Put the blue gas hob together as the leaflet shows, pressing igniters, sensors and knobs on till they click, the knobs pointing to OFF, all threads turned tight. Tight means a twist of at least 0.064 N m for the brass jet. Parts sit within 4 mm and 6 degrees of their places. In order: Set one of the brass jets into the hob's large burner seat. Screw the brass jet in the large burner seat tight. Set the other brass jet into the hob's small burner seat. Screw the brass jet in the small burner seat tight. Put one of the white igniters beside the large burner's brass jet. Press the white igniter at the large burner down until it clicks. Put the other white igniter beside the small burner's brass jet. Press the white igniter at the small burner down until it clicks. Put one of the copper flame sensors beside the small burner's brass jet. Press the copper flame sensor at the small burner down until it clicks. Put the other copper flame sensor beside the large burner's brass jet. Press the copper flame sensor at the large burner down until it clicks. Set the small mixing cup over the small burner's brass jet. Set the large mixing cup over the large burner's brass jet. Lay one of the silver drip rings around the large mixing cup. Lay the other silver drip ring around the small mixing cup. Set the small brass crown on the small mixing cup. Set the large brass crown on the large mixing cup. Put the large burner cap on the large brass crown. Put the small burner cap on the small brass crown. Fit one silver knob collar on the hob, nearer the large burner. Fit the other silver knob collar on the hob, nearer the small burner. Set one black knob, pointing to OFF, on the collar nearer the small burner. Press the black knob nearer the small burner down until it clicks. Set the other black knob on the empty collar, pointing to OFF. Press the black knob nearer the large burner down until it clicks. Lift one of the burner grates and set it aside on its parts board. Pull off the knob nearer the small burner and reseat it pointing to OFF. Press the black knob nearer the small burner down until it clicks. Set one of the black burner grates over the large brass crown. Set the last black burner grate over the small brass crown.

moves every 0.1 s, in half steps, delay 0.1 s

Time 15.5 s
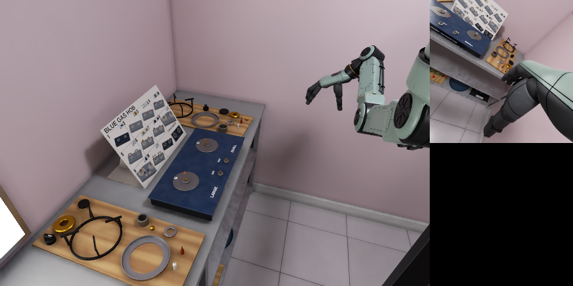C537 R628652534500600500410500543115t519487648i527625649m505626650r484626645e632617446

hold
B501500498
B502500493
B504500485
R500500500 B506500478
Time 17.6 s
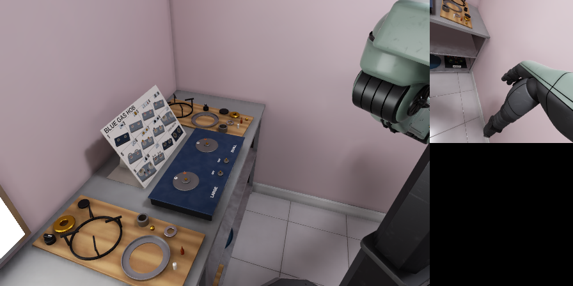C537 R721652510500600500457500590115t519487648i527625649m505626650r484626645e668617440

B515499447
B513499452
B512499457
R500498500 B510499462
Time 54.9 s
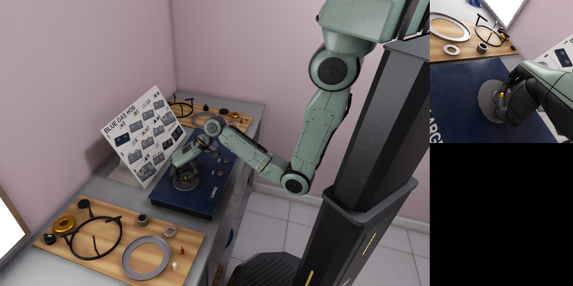C537 R476697457500600500402500480003t522539628i524569631m508553577r487551569e577665429

Rt501504499m500500499r500501499
hold
hold
Rr500500499
Rm500501499
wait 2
Rt500502499i500499499m500499502r500500501
Rt500498500i500504500m500499503r500499503
Rt499497500i502504500m500499504
Rt495498500i505503500m500500503r500499503
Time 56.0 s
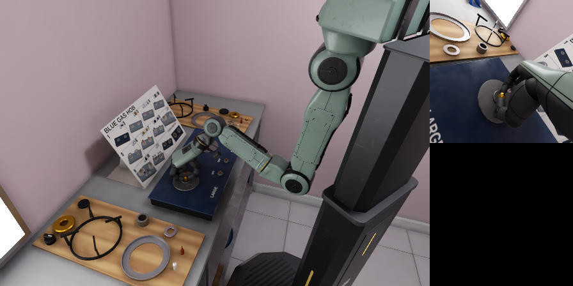C537 R476697457500600500402500479004t522538628i524570631m508553578r487551569e577665429

Rt491500500i509499500m500500503r500500502
Rt489503500i510496500r500500502
Rt492504500i507495500m500500502r500500502
Rt497505499i501494499m500500502
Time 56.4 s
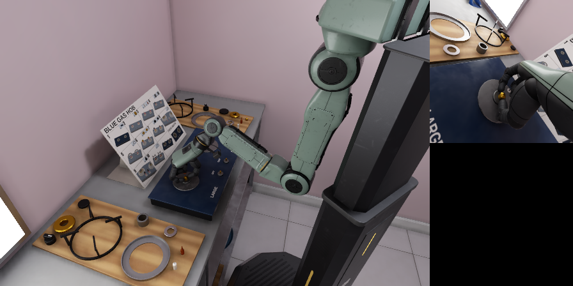C537 R476697457500600500402500480006t514537628i533571631m508553582r487550572e577665429

Rt503507499i497493498
Rt505508499i495493498r500500501
Rt505505500m500500501
Rt505503499r500500501
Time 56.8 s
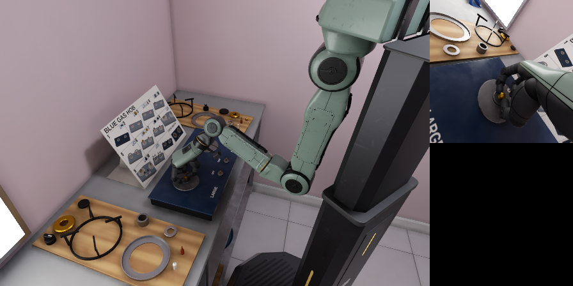C537 R476697457500600500402500480000t512544628i533565630m508553583r487550574e577665429

Rt506503498i497497498
Rt507502498i496497498
Rt507502498i495497497r500500501
Rt508503498i495497497m500500501
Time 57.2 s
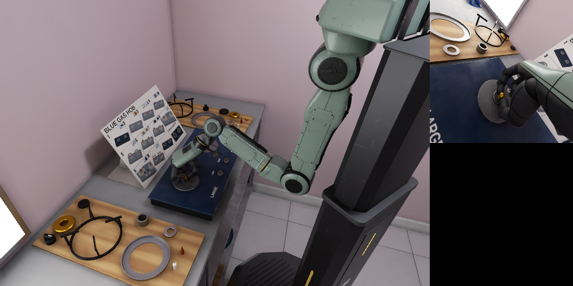C537 R476697457500600500402500479000t515542629i531566631m508553584r487550574e577665429

Rt507504498i495497498
Rt507504498
Rt507505498
Rt504498500i500502500
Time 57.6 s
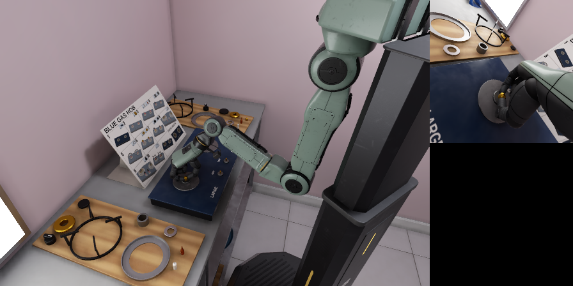C537 R476697457500600500402500479002t520540629i524568631m508553585r487550575e577665429

Rt503497500i499505500
Rt502497500
Rt497498500i502503500
Rt491500500i507500500
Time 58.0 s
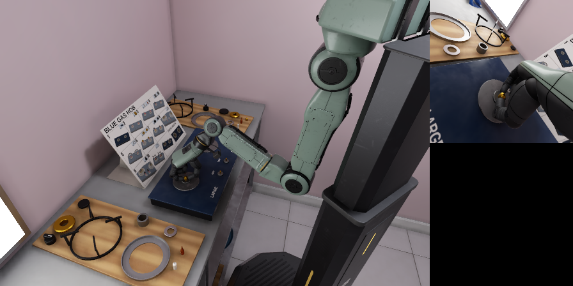C537 R476697457500600500402500479007t524537629i524572631m508553585r487550575e577665429

Rt488502500i511497500
Rt489504500i510496500
Rt495505500i505495500
Rt501506499i499493499
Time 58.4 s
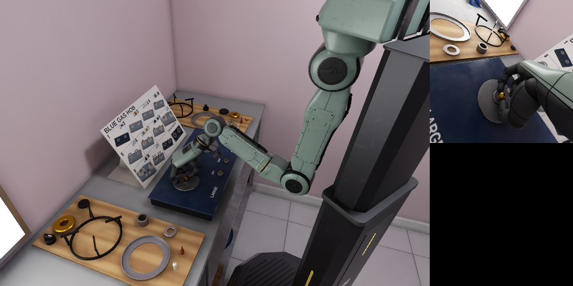C537 R476697457500600500402500480004t512538629i535570631m508553585r487550575e577665429

Rt505507498i495492498
Rt506505499
hold
Rt505503499i497497498
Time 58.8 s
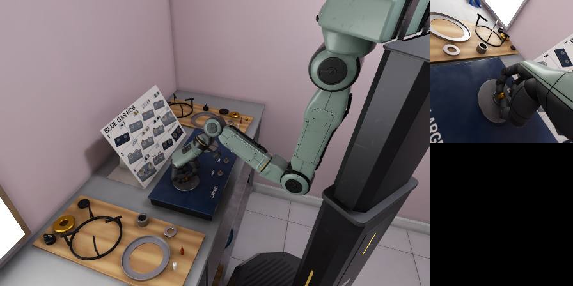C537 R476697457500600500402500479000t513543628i533565630m508553585r487550575e577665429

Rt506503499i496497498
Rt507502498i495497498
Rt508503498i495497497
Rt509503497i496497497
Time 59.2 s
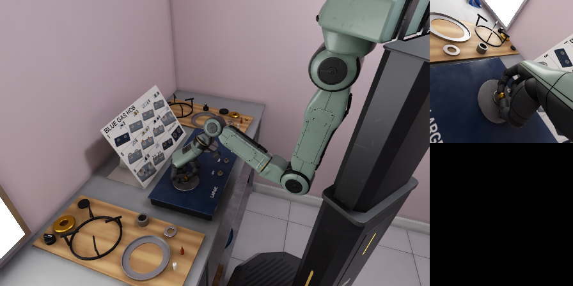C537 R476697457500600500402500479000t515542629i530567631m508553585r487550575e577665429

Ri497496497
Rt506505498i498496498
Rt503499500i498501500
Rt503498500i499504500
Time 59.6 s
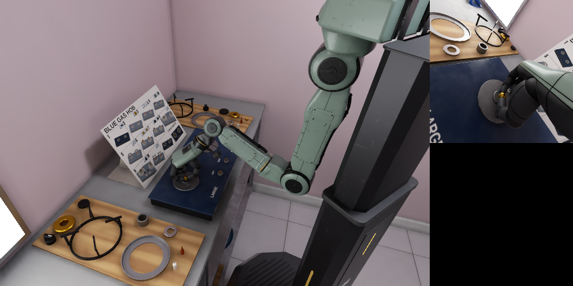C537 R476697457500600500402500479002t521540629i525568630m508553585r487550575e577665429

Rt503497499i499506500
Rt500498500i501504500
Rt494499500i505501500
Rt489501500i510497500
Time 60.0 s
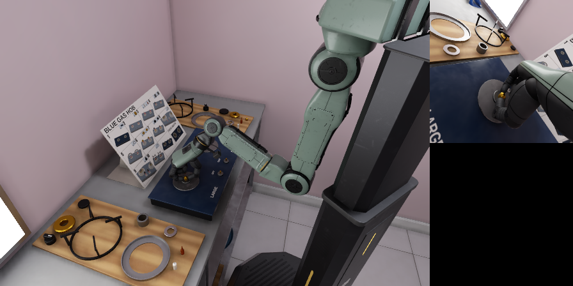C537 R476697457500600500402500479008t523537628i525573631m508553585r487550575e577665429

Rt488503500i511495500
Rt492504500i507495500
Rt498506500i501494499
Rt503507499i496493498
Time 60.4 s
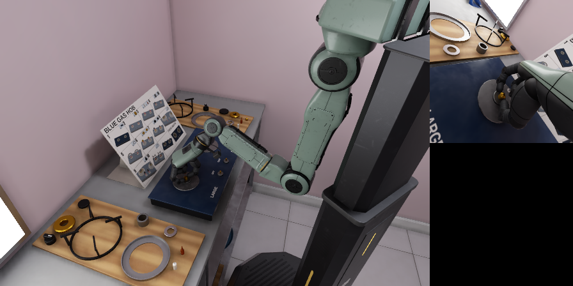C537 R476697457500600500402500480003t511539628i536569631m508553585r487550575e577665429

Rt505508499i495493498
Rt505504499
Rt505503499i497497499
Rt506502498i496497498
